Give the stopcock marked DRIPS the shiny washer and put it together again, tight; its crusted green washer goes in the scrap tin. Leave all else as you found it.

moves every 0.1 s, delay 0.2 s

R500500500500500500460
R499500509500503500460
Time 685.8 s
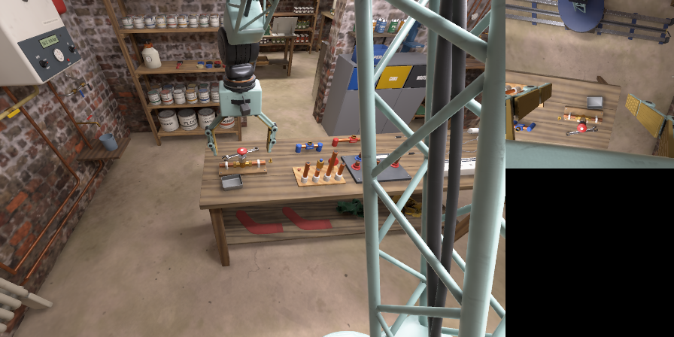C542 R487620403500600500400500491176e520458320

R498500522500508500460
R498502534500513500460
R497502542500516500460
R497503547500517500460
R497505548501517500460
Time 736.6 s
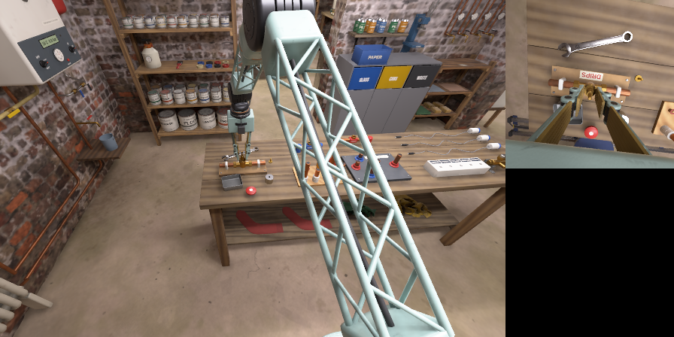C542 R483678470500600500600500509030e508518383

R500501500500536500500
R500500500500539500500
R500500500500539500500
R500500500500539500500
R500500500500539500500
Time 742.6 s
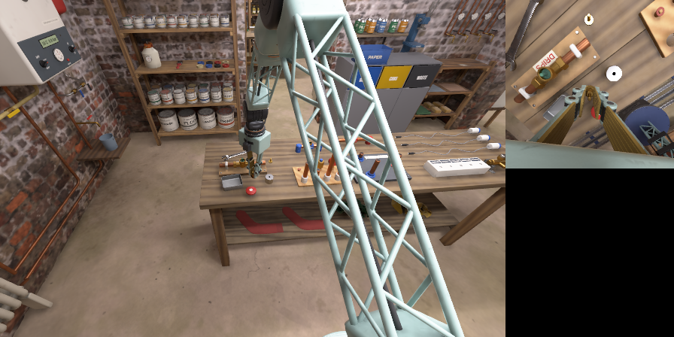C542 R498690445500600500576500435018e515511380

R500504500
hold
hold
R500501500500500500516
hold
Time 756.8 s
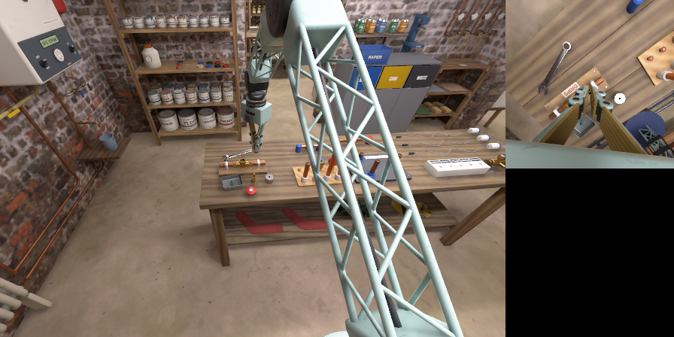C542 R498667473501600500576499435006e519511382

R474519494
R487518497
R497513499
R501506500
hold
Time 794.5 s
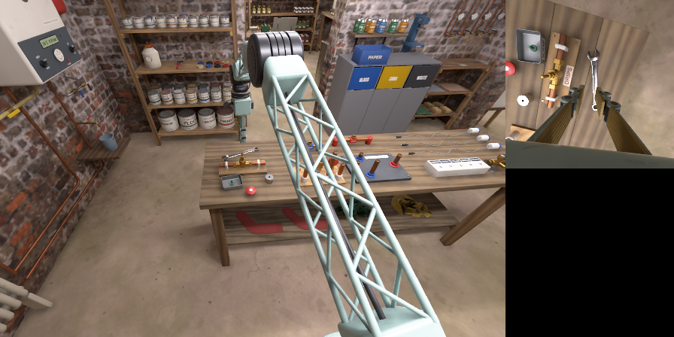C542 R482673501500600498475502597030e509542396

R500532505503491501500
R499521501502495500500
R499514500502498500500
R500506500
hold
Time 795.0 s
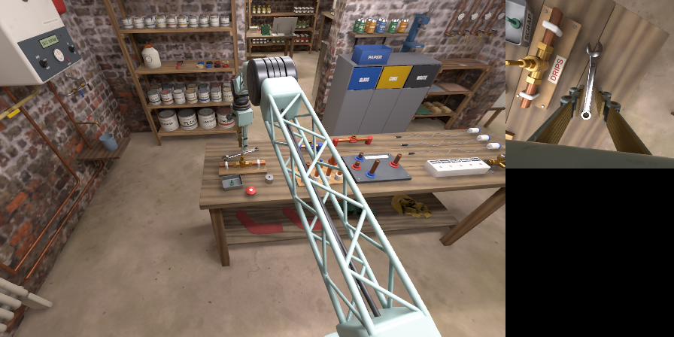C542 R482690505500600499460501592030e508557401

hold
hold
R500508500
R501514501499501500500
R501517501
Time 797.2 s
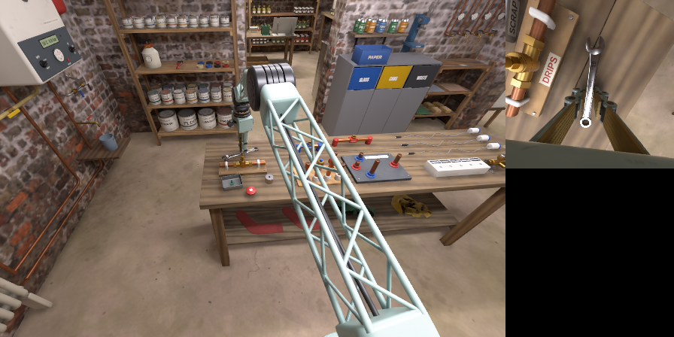C542 R482698505500600500461500592019e508560402

R516470497499502500500
R528475492499502500500
R537480487499503500500
R541486481499503500500
R541490477499502500500
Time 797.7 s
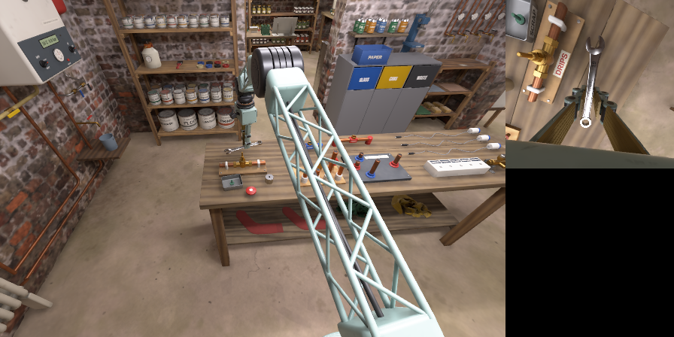C542 R491683503500600501463499593019e515544398

R538494472498502500500
R533496470498503499500
R525498474
R517499480498501499500
R510500487
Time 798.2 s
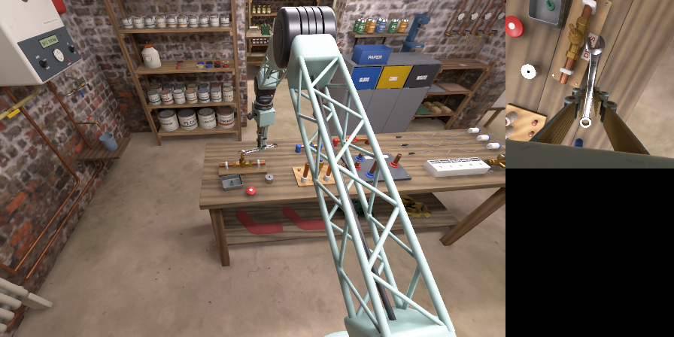C542 R512680489499600502468498595019e527526392

R505500492
R502500496
hold
hold
R500499500500501500500
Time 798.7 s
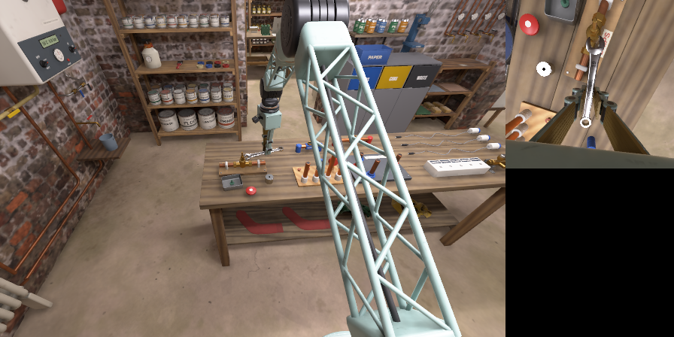C542 R516680483500600500469500595019e528523391

hold
hold
R498500498
R495500498500499500500
R492499505500494500500
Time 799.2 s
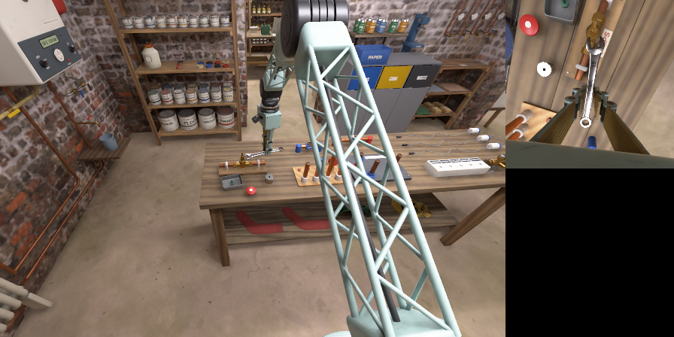C542 R516680483500600500469500595019e528523390

R490499512500487500500
R489500514500485500500
R489500513500486500500
R491500510502488501500
R492500506502491501500
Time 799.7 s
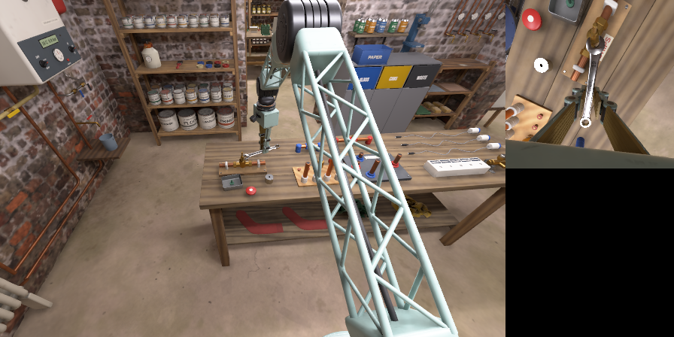C542 R511679488501600498453502588019e525529393

R494500501
R497500499501499500500
hold
hold
R500499500
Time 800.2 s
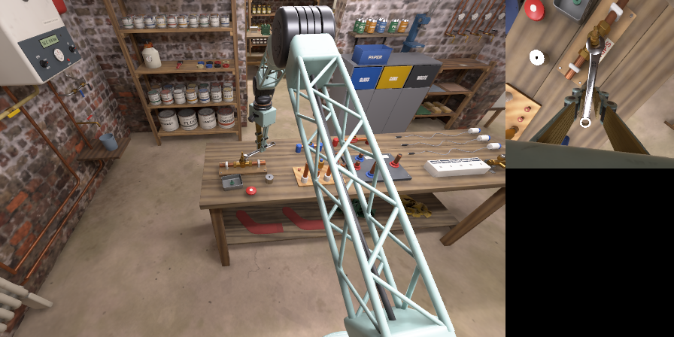C542 R508680490500600500443500582019e524529393

hold
hold
R498499498
R496499495
R495499494
R496500495500501500500
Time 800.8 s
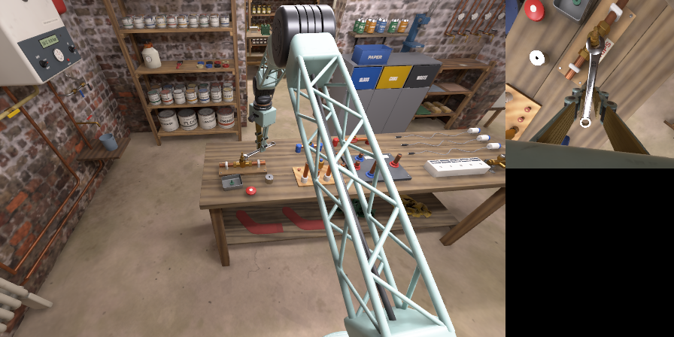C542 R508680489500600500443500582019e524529393

R500500495499504500500
R503500492499508501500
R505500488499512501500
R506500485499515500500
R506500484498516500500
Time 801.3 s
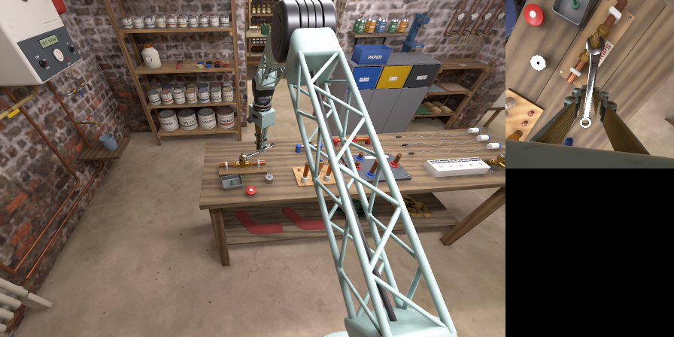C542 R508679486500600501450499586019e524524391

R505500484498515500500
R503500487497512501500
R502500491497508501500
R500500495
R499500496
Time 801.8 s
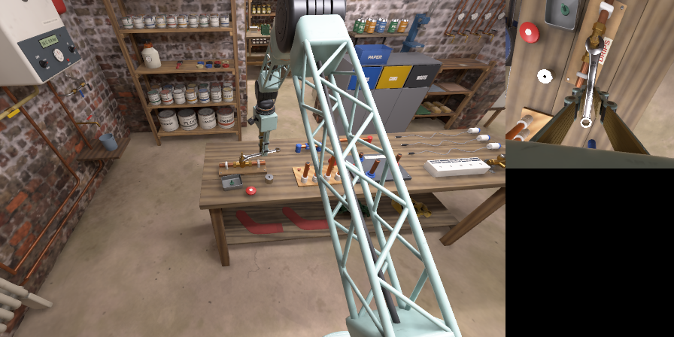C542 R511680480500600502472498596019e525520388

hold
hold
R498500499499499501500
R498500502499497501500
R501500504499497501500
R506499506
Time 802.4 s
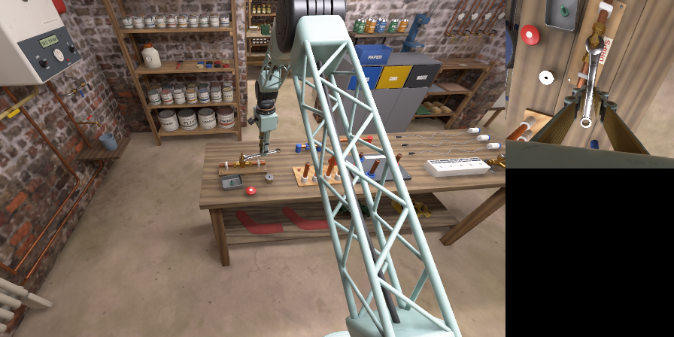C542 R511680480500600501471500596019e525521389

R511500508
R513499511
R502496517
R487493523501499500500
R472496530501498499500
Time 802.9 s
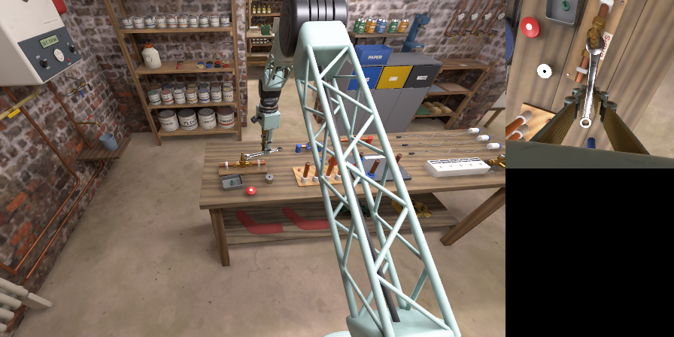C542 R515679484499600499469500595018e528525391

R463502533501497499500
R456509531501497500500
R454512526502497501500
R456520520
R461528513503498501500
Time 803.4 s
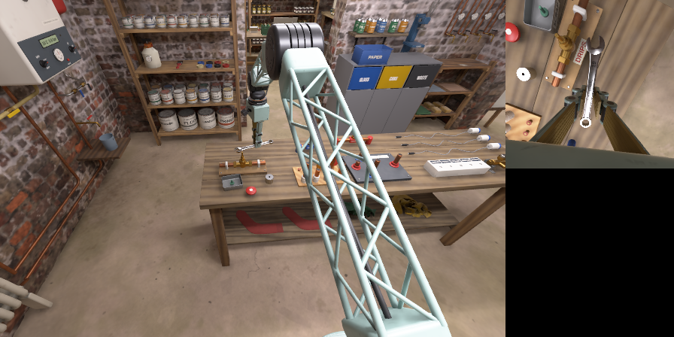C542 R500679499501600498465502594019e519540398

R473534507502497501500
R485534503
R494526501
R498515499
R500506500
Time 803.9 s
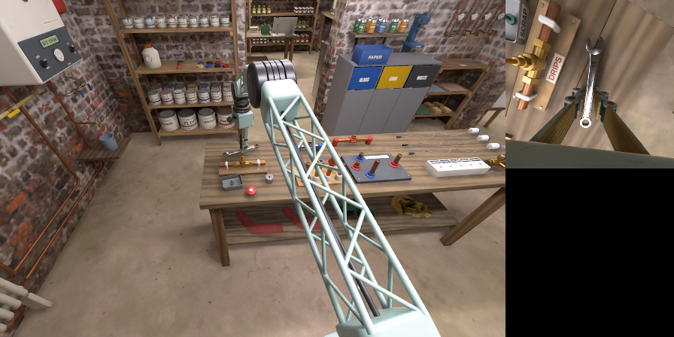C542 R482695505501600499461501592019e508562402

hold
hold
hold
R500500500500499500511
hold
hold
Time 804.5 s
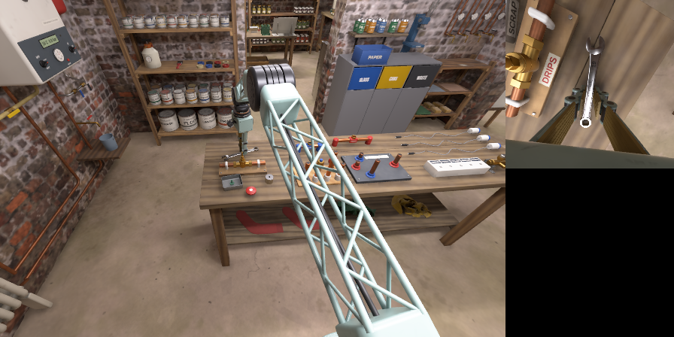C542 R482698505500600500461500592018e508562402

hold
hold
hold
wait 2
R501487498500500500528
R502473496
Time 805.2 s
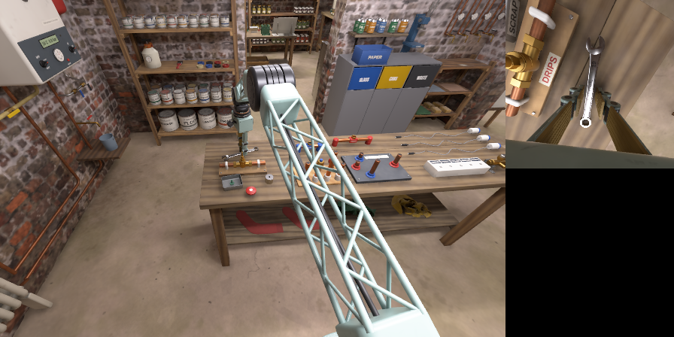C542 R482698505500600500460500592030e508562402

R507464489
R512467480
R518470470
R523474463
R526483458
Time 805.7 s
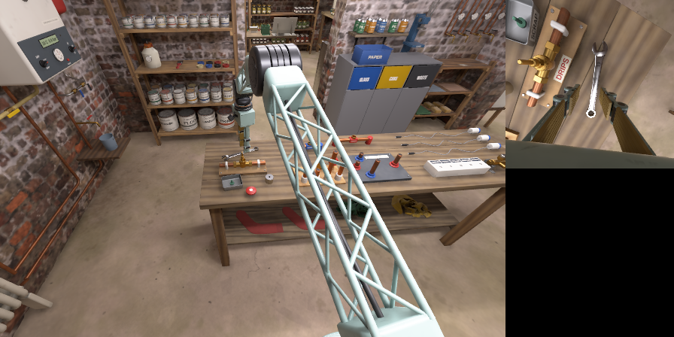C542 R486683499500600501460499592058e512540396

R528488454
R528492453
R528495454
R529498454
R529500454
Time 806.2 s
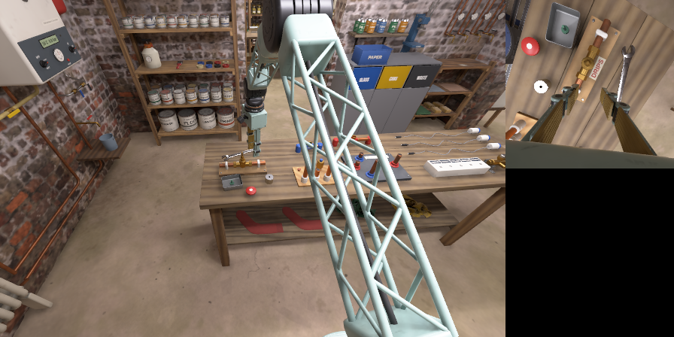C542 R500676475499600503460497592058e520513383

R528505454
R526511457
R520519467
R513524480
R506522491
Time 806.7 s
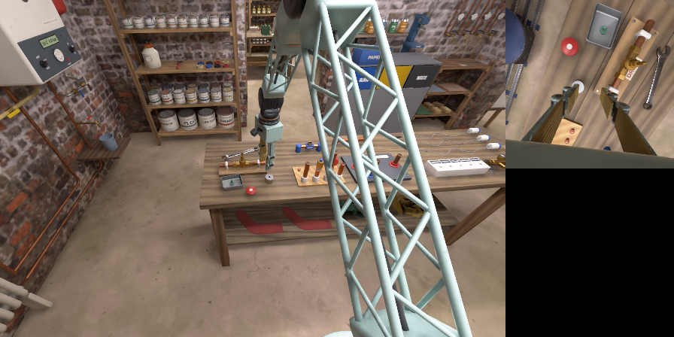C542 R514677452499600502460498592058e527502376

R502515497
R500506499
hold
R500500500
hold
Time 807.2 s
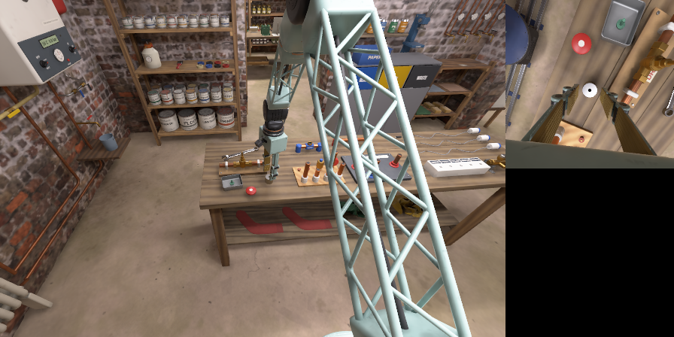C542 R518686447500600500460500592058e528505379

R500502500
R500512500
R500522500
R500522501
R500515500
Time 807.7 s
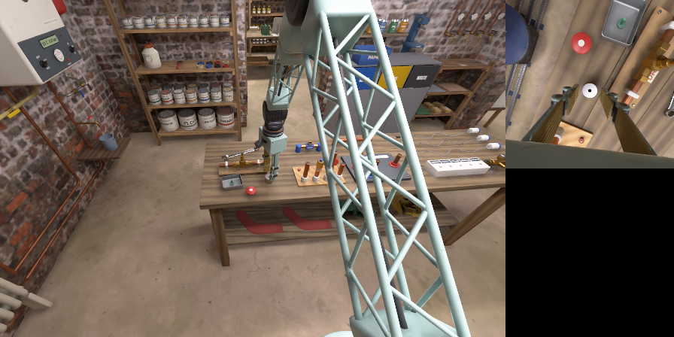C542 R518688447500600500460500592058e528507380

R500508500
R500503500
hold
R500500500500500500460
R500500500500500500460
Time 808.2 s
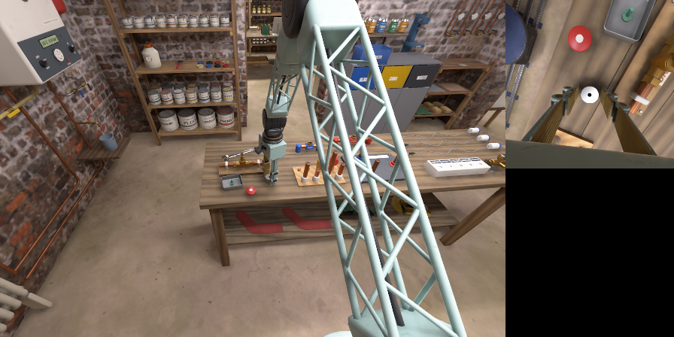C542 R518696447500600500460500592058e527512384

R500500500500500500460
hold
R500500500500500500460
R500500500500500500490
R500500500500500500490
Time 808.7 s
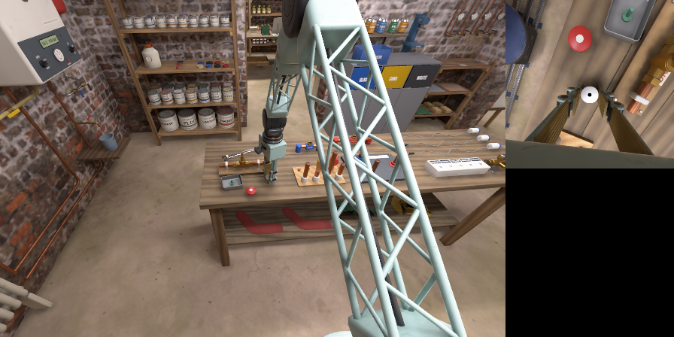C542 R518696447500600500460500592040e527512384

R500500500500500500490
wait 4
R500486500
R499472501
R496458502
R492454505
R487453508
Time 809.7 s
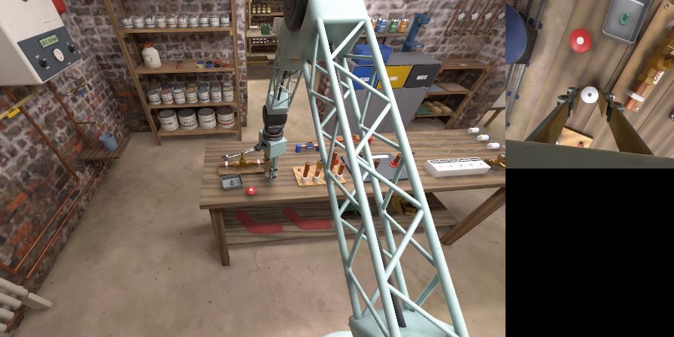C542 R518690447500600500460499592040e528508381

R482457512
R476464516
R471468519
R465477523
R461484526
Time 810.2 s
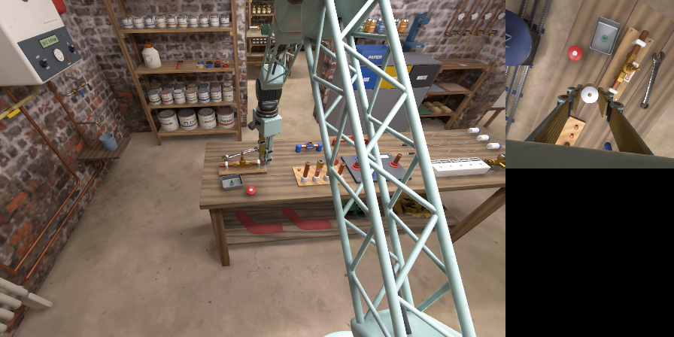C542 R508664453500600500460500592040e523496371

R458491527
R459497527
R467506521
R478515515
R490516507
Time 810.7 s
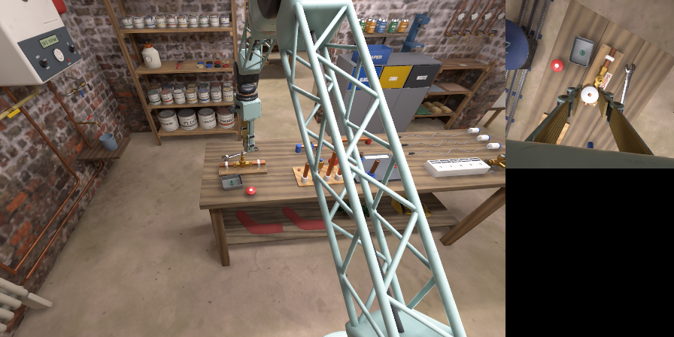C542 R489657466501600498460502592040e513504375

R497512502
R501506500
R501503500
hold
hold
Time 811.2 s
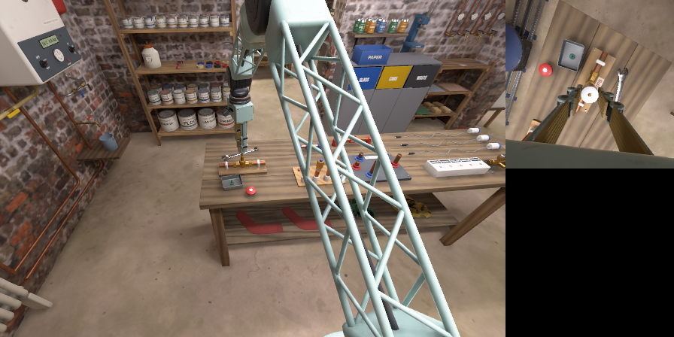C542 R483663470500600500460500592040e510509378

R500504500
R500508500
R500514500
R500518500
R500521500
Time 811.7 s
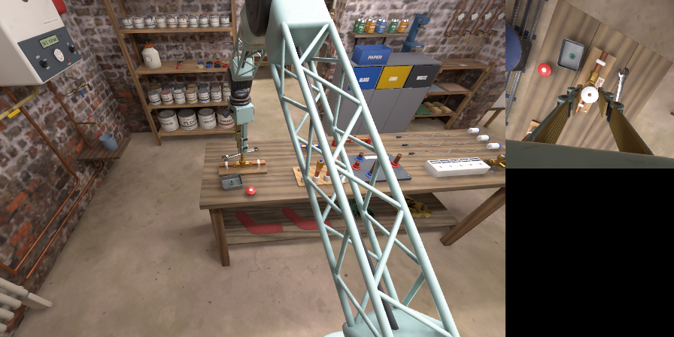C542 R483665470500600500460500592040e509511379

R500521500
R500520500
R500517500
R500511500
R500507500
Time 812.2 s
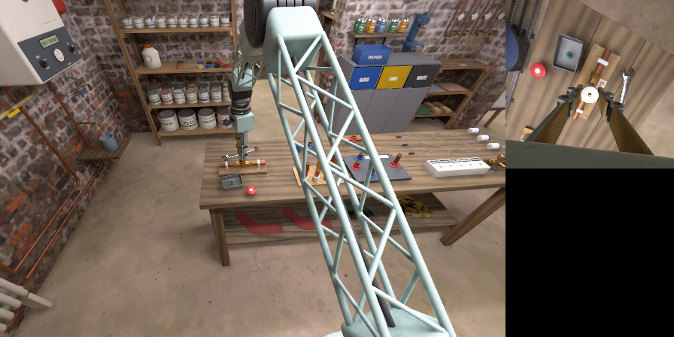C542 R483676470500600499460501592040e508517382

R500504500
hold
hold
R500501500500500500518
hold
hold
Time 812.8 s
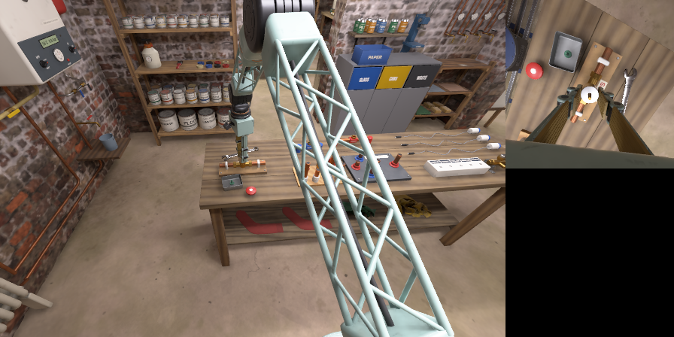C542 R483679470500600500460500592040e508518384

hold
hold
hold
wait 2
R500486500
R500471500500500500510
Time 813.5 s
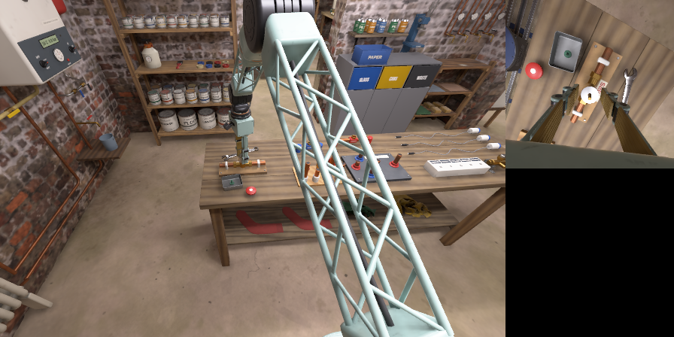C542 R483680470500600500460500592058e508519384

R500463499
R500467499
R503478489
R506487477
R510497463
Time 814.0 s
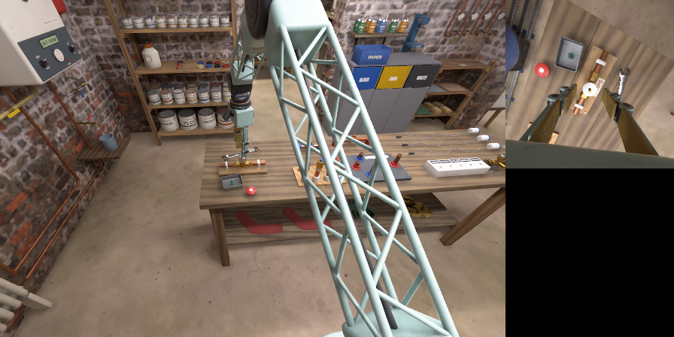C542 R483666469500600500460499592068e509510378

R513501453
R514505450
R513509451
R512515453
R511520457
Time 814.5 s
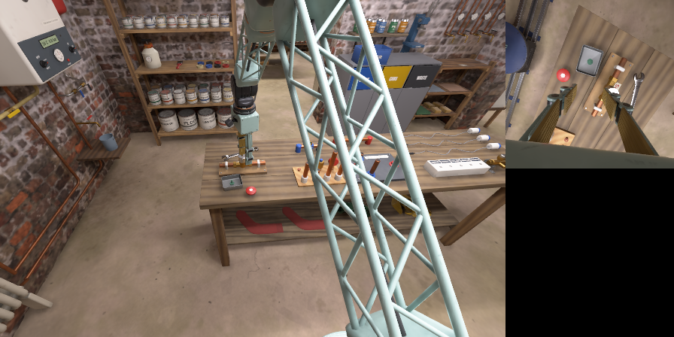C542 R488664449499600502460498592068e512496368

R509528466
R507534475
R504535486
R502533494
R501524499
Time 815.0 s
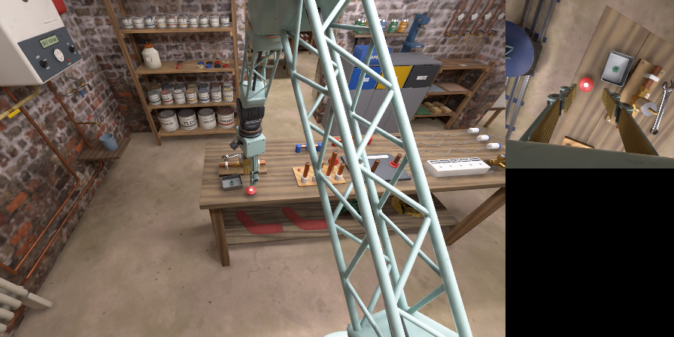C542 R494677428499600501460498592068e512493365

R500514500
R500505500
hold
hold
hold
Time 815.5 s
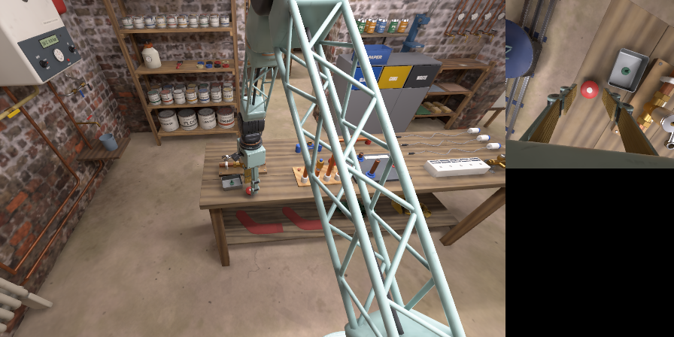C542 R494688426500600500460500592068e511501371

R500511500
R499521499
R499523500
R500515500
R500508500
